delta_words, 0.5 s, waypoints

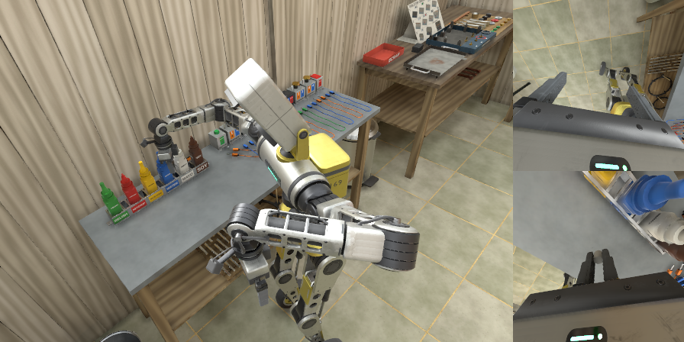R -438 909 1105, 1 100 0, -9 0 100, 15. L -73 734 455, 0 100 0, -37 0 93, 110. Base. Camera 1095, -6 65 76, 100 9 0

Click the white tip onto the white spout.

R left 11 up 44 away 108 cw 9 close 15 L right 0 B500500500
